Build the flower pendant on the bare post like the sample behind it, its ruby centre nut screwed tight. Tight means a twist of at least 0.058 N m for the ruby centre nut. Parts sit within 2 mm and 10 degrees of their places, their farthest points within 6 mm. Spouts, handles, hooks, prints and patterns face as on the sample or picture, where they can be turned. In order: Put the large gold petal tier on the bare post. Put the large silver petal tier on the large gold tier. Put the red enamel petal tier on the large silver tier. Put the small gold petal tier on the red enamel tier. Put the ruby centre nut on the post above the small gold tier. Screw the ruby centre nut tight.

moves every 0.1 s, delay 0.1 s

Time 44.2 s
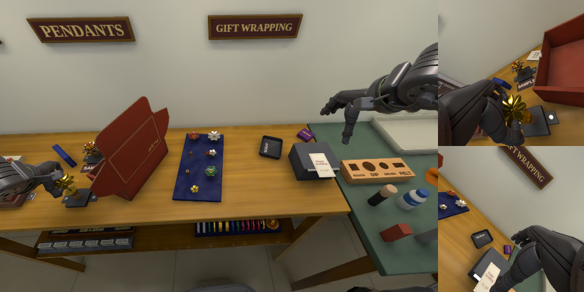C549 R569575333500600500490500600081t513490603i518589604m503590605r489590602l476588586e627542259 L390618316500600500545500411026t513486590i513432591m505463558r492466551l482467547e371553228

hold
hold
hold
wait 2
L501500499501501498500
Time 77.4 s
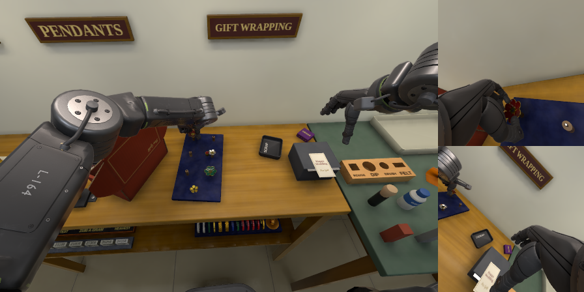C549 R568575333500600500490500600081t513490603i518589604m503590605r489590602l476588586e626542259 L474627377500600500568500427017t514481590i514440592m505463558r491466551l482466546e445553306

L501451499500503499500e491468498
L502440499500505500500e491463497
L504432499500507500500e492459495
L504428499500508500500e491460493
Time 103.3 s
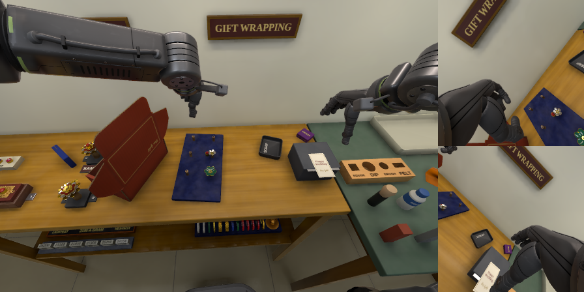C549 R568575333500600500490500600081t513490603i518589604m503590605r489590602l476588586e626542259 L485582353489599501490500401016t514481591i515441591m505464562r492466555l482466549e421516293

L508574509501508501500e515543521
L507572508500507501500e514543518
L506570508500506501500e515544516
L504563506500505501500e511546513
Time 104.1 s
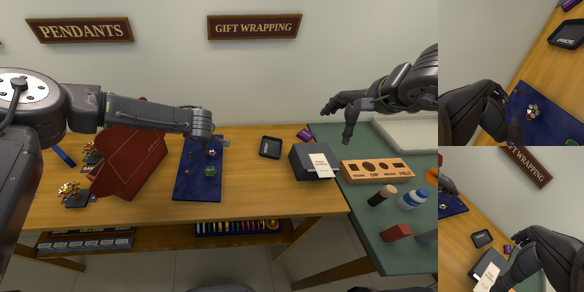C549 R568575333500600500490500600081t513490603i518589604m503590605r489590602l476588586e626542258 L489622358486599503478500403016t514481591i515441591m505464562r492466555l482466549e429542304

L499509499
hold
hold
hold
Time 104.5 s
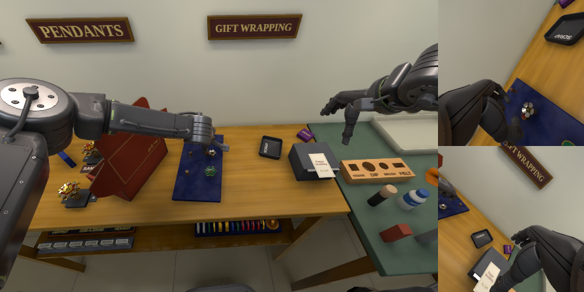C549 R568575333500600500490500600081t513490603i518589604m503590605r489590602l476588586e626542259 L489625359487599504477500403016t514481591i515441591m505464562r492466555l482466549e429546304

hold
hold
hold
L498499499
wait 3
L498503499
L498507499
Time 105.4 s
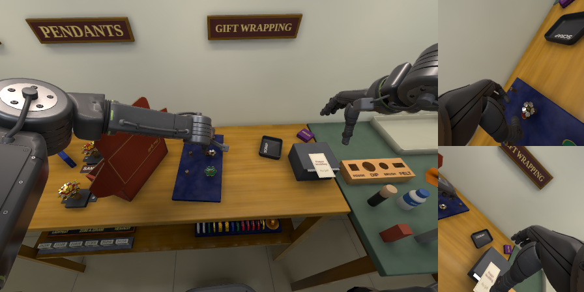C549 R568575333500600500490500600081t513490603i518589604m503590605r489590602l476588586e626542259 L489625359487599504477500403016t514481591i515441591m505464562r492466555l482466549e429546304

L497515499
L497521500
L498523500e501523500
L499522499e499526499
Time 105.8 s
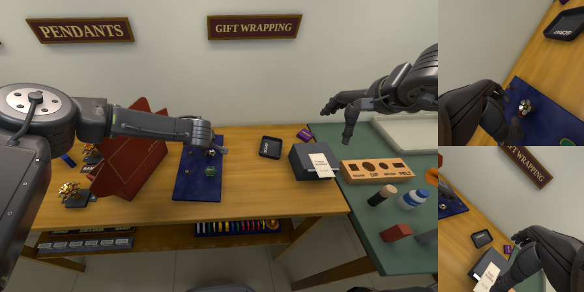C549 R568575333500600500490500600081t513490603i518589604m503590605r489590602l476588586e626542259 L489629359487599503477500403016t514481591i515441591m505464562r492466555l482466549e429549304

L499517499
L499512499
L499507499
hold
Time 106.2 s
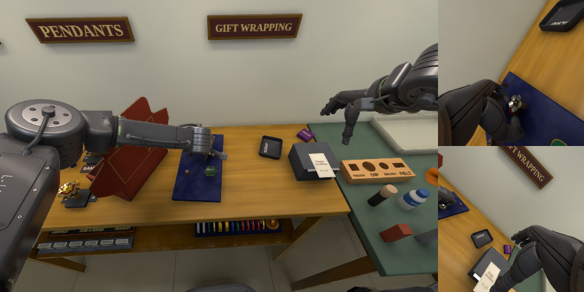C549 R568575333500600500490500600081t513490603i518589604m503590605r489590602l476588586e626542259 L488635359487599503477500403016t514481591i515441591m505464562r492466555l482466549e429556304

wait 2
L499499499
hold
Lt500495500i500504501l501501501
hold
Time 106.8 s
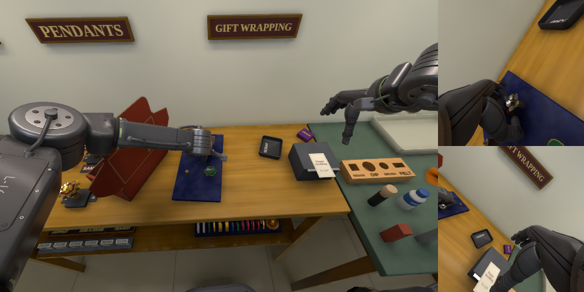C549 R568575333500600500490500600081t513490603i518589604m503590605r489590602l476588586e626542259 L488636359487599503477500403016t514481591i515441591m505464562r492466555l482466549e429556304

Li500505500
Lt500497500i500505500
Li500505500
Lt500498499i500505500
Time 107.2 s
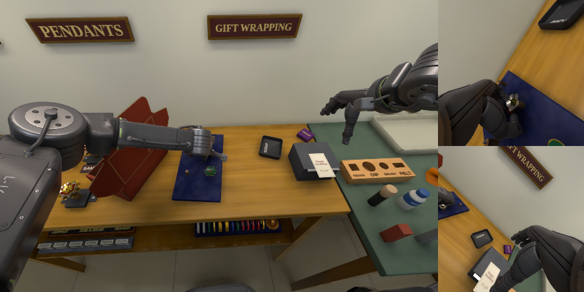C549 R568575333500600500490500600081t513490603i518589604m503590605r489590602l476588586e626542259 L488636359487599504477500403008t514476591i515447592m505464562r492466556l482467550e429556304

Lt501498499i501505500
Lt501497500i501506500
Lt500500499i500502498r500500499
Lt500499499m500500498r500500498l500500498
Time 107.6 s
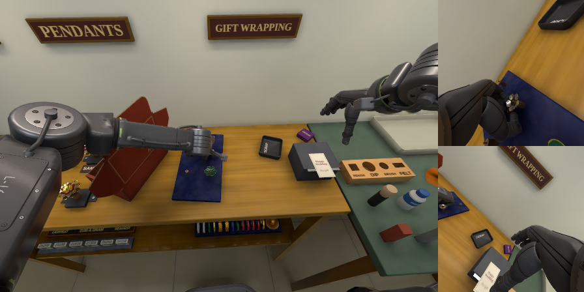C549 R568575333500600500490500600081t513490603i518589604m503590605r489590602l476588586e626542259 L488636359487599504477500403005t515475591i515451593m505464562r492466556l482467550e429556304

Li500501498m500500497
Lt500496499i500503500r500500497
Li500503500m500500498l500500498
hold
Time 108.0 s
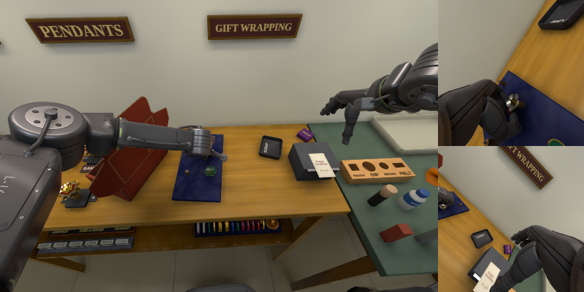C549 R568575333500600500490500600081t513490603i518589604m503590605r489590602l476588586e626542259 L488636359487599504477500403005t514475590i515451592m505464559r492466553l482467548e429556304

hold
L497497500
L495493501i501503498m500500499r500499499l500499499
L494484501
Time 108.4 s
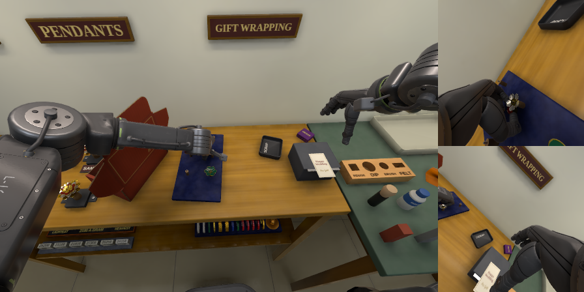C549 R568575333500600500490500600081t513490603i518589604m503590605r489590602l476588586e626542259 L488636359487599504477500403005t514474591i515451592m505464559r492466552l482467547e429556304

L495474500
Re500500501 L497461499e493475499
L498449498e493466498
L499439496500499500500
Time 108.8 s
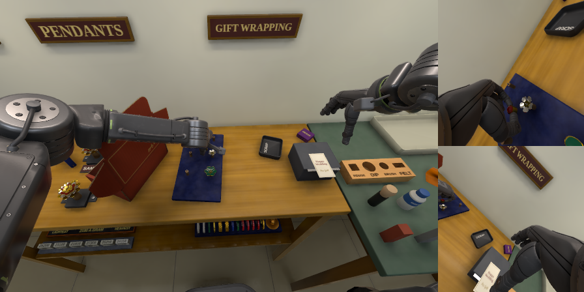C549 R569575333500600500490500600081t513490603i518589604m503590605r489590602l476588586e626542259 L487627359487599504477501403005t514474591i516451592m505464558r492465551l482466546e426552303

L498431494
L498427491499498500500
L497425490499498500500e490457489
L497424489499497500500e491457487
